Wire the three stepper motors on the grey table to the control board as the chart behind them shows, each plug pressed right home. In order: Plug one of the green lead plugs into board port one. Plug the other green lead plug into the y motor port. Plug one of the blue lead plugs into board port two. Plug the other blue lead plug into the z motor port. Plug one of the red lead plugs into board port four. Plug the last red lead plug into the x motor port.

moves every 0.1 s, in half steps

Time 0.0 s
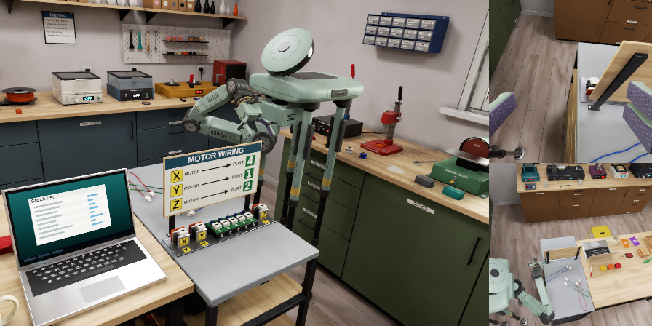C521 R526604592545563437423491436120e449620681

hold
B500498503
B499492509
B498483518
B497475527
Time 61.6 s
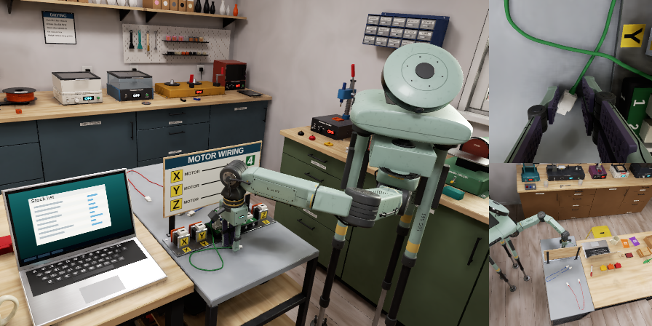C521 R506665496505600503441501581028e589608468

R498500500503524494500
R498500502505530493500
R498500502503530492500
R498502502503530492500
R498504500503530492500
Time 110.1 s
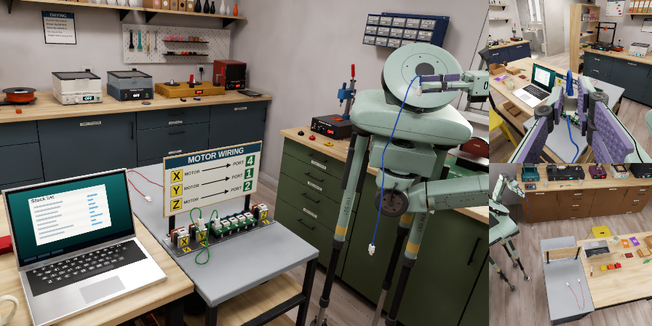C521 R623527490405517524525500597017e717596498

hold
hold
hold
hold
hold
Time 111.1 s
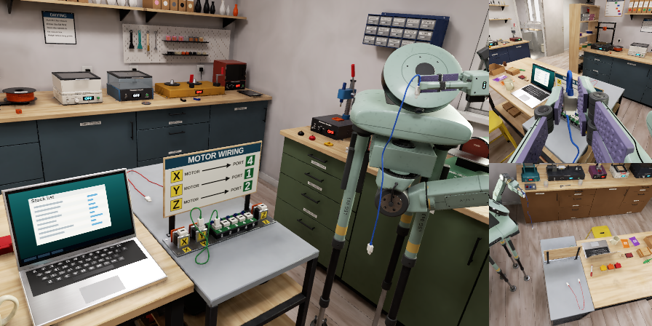C521 R621527490405517525526500597017e717596497

R457502504500504500500
R453500505500504500500
R443502506500506500500
R436502507500506502500
R424502507500508502500e471478476
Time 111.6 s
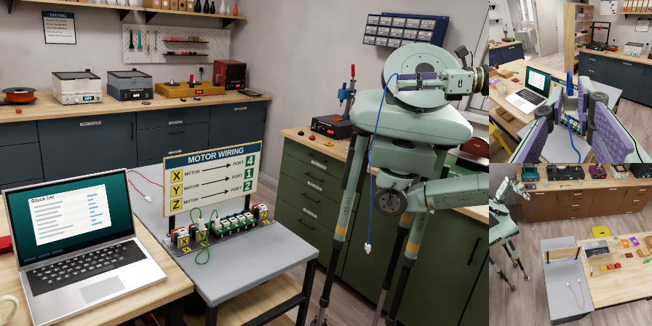C521 R607527492406517530530500595017e712593492

R416502508500508500500
R406504508500508500500
R398506509500508502500
R394512507500508502500
R394518507500508500500e435486444
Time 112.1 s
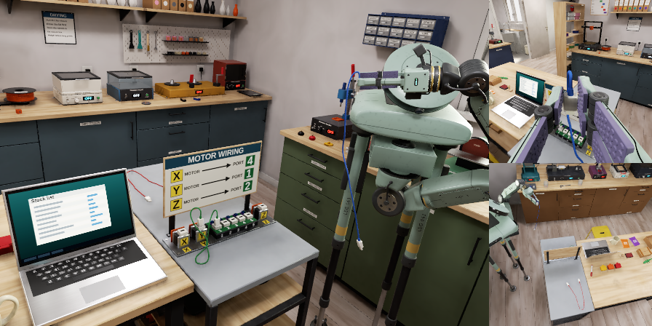C521 R581529494409518537538500592017e700585483

R396524505500506500500e426502428
R399532501500506502500e422512426
R406540496502504502500e430518437
R412546493502504502500e442514453
R417556488500506500500
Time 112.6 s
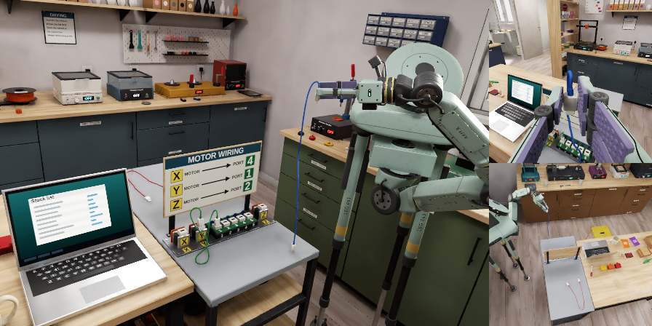C521 R556539494411517543543500590017e681587467

R424564481500506500500
R429572473500506500500
R438578471500506500500
R442584467500508500500
R447592462500508500500
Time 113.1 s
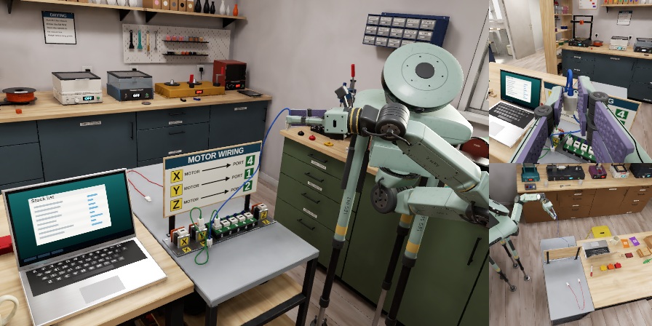C521 R539559488415517549550500587017e669595457

R450594454500512500500
R455594451500514500500
R457594449500516500500
R457594447500518500500
R457594445500520500500e436572479
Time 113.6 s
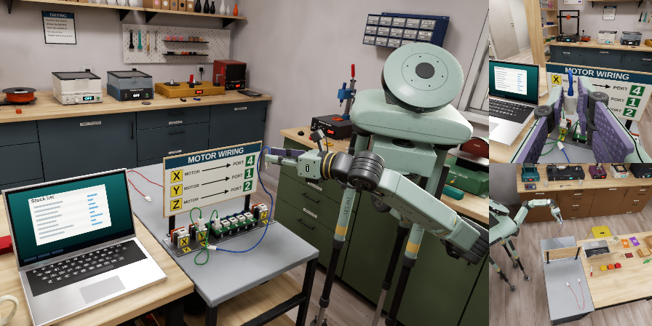C521 R527584475423517561562500579017e655616447

R456594443498520500500e432562484
R457590447498520500500e430554492
R453592449500518498500
R444590455500514498500
R435588462500512500500
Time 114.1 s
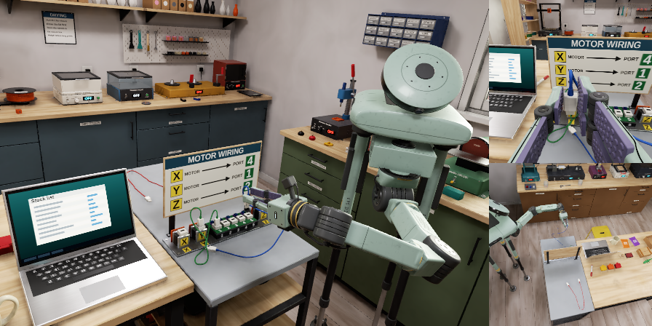C521 R514608462434517573574500567017e635630446

R428586469498508500500
R427584477500506500500
R432582498500504500500
R442580524498504500500
R465564562
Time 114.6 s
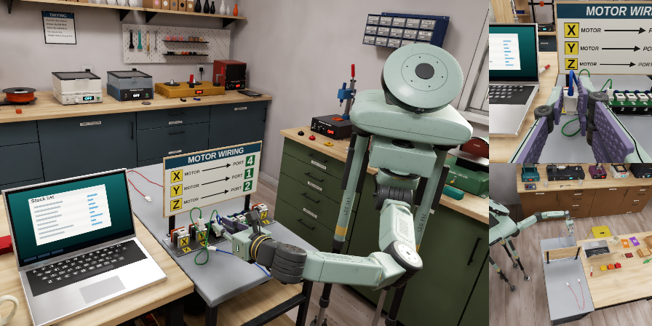C521 R497630462439517577578500562017e615639450

R489544591e529536496
R504534608e544532492
R508530612e537530495
R508532612e525526498
R508530612e520522499
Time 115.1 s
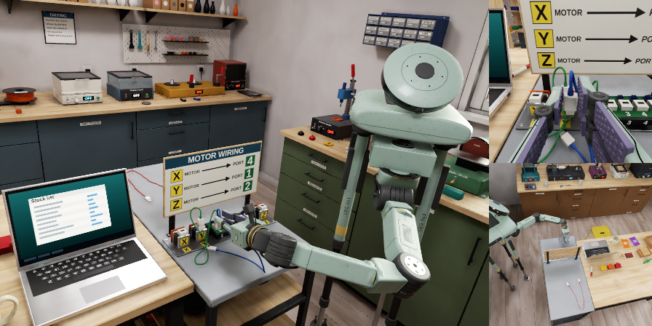C521 R497639490438518577578501563017e623647449

R509528604e516518500
R511526589e508514501
R510524572e508512501
R510522556e504508501
R509518548
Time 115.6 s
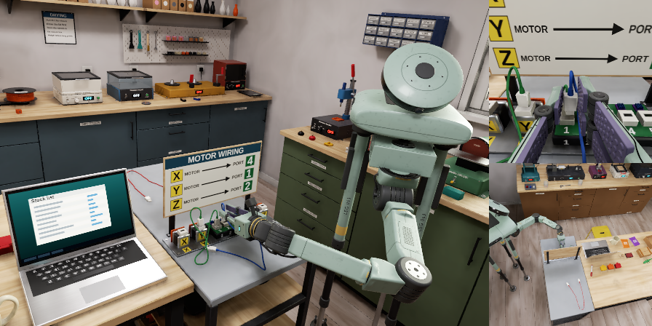C521 R500645510438518577578501563017e625651449

R508518544
R505514535
R504510525
R502506512
R501502504
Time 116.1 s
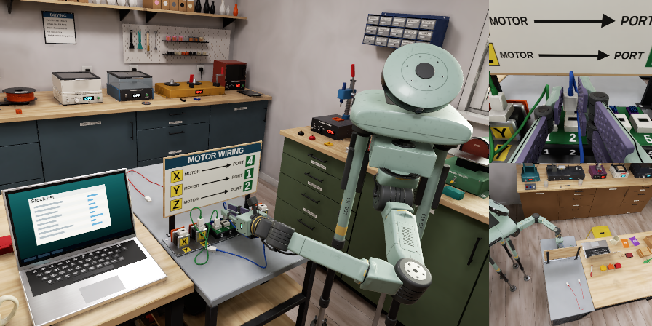C521 R501648517438517577578500563017e626652449

hold
hold
hold
hold
R500500498
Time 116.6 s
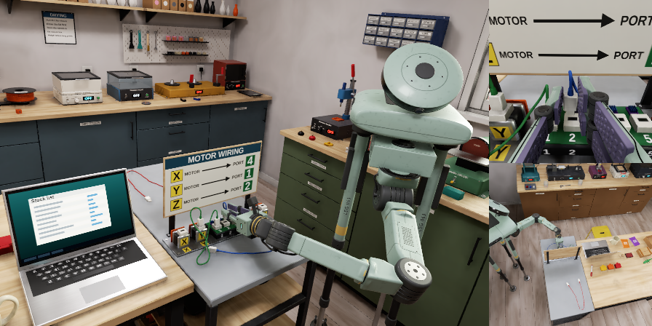C521 R501648517438517577578500563017e626652449

hold
hold
hold
hold
R499498506499502494500
R499500510497504490500
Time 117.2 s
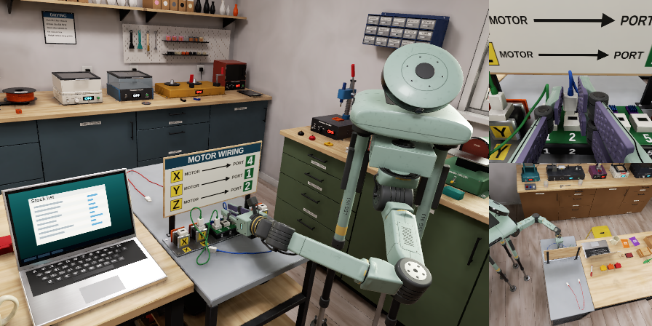C521 R501648517439519577578499562017e625651449

R499508508
R499516504
R500518502
R500514500
R500510502
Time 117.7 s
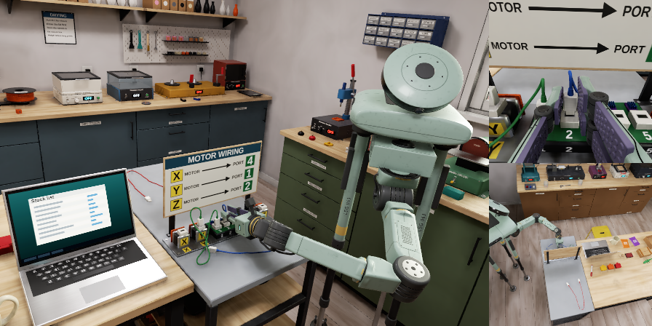C521 R501651518440521578579498561017e624651449

R498506502
R500506502
R500508502
R500512502
R500516500
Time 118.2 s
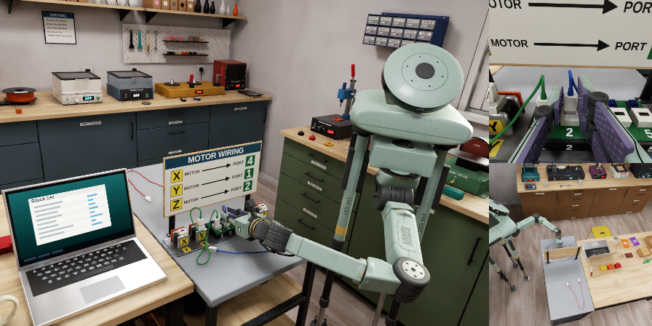C521 R501652518440520577579498562017e624652449

R500520502
R500522502
R500522502
R500516502
hold
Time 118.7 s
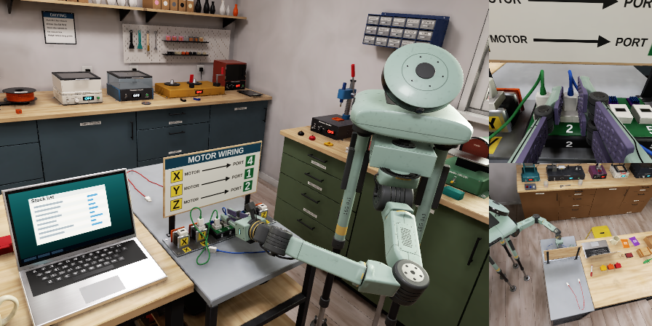C521 R501654518440519577579498562017e625654450

hold
R498512502
R498506502
R498502502
R498500502
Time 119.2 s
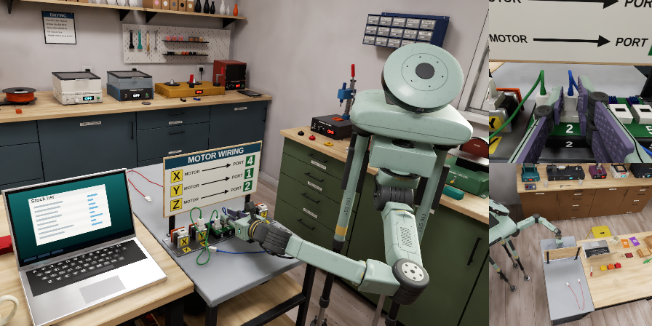C521 R501654518440521578579498561017e625653450

R500500502
hold
hold
R500500502500500500510
R502500498500500500506
R515492482
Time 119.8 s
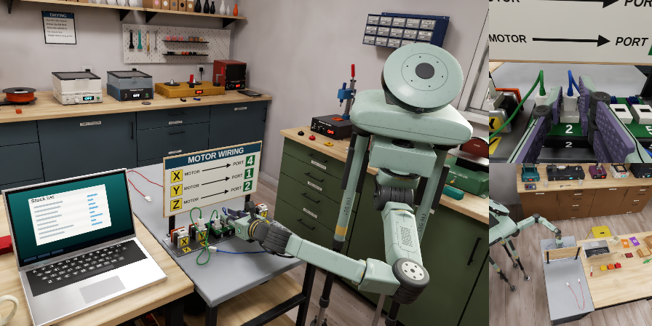C521 R501654518440521577579498561022e625652450

R528482464496502501537
R527476455488510496500
R519476464481520491500
R508478473478526487500
R505482479476528486500
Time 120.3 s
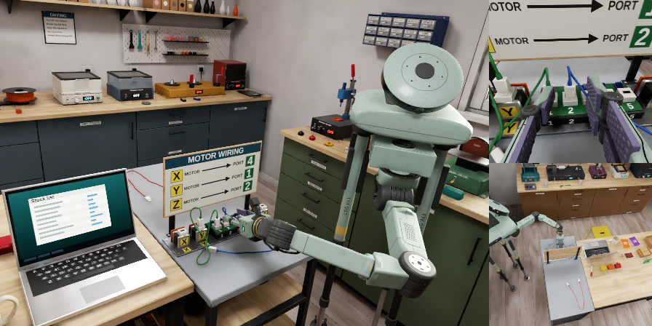C521 R506649509451533581586500552043e625644448

R503484480476528486500
R503484482473528488500
R501482482473528490500
R501482480473528490500
R503484480473526492500
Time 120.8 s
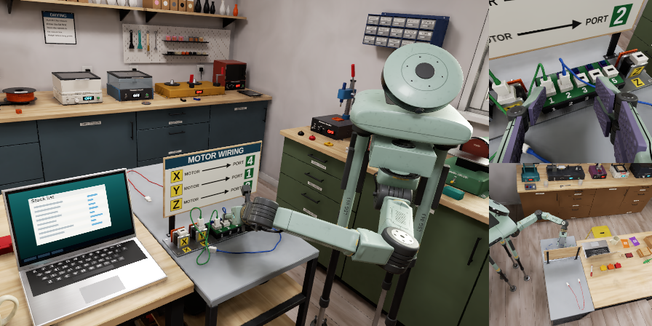C521 R507644504476555580596501528059e610628452

R503484482473526494500
R501484480471528494500
R501486480470528496500
R501484480470528498500
R501484480470526500500
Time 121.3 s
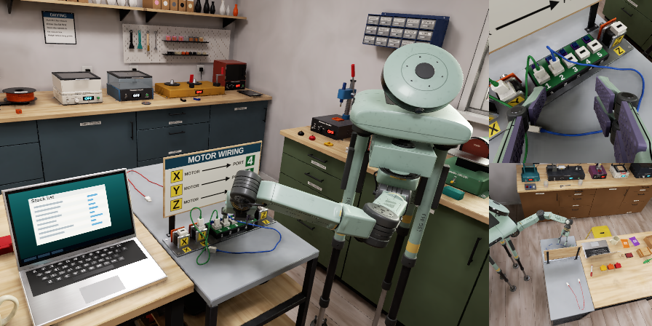C521 R507640498497575566600501504059e597615459

R501484480472526500500
R501486480472528500500
R498492484473530502500
R498496488475532502500
R495502491479534503500e473478532
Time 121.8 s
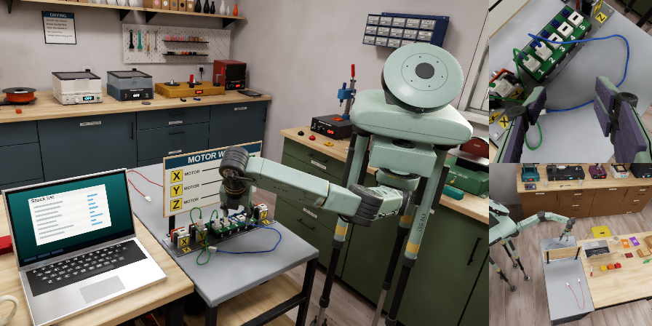C521 R507637494510588546597500478059e588606468

R495506493483536506500e478482527
R495508495485536506500
R492508497487536506500
R492508497485536508500
R493508495487536508500
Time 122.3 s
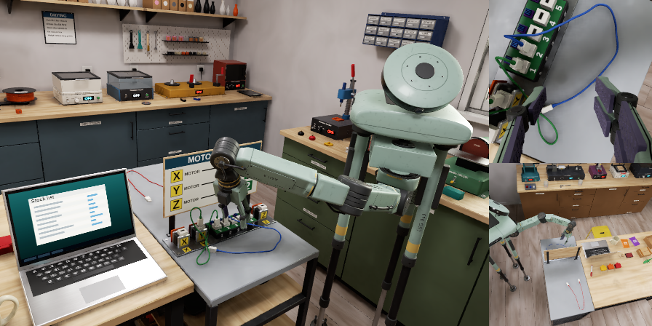C521 R506638492517594529585501448059e583603474

R495506495486536510500
R493506495488534510500
R492506497488534510500
R492508497488536510500
R492508497490536513500
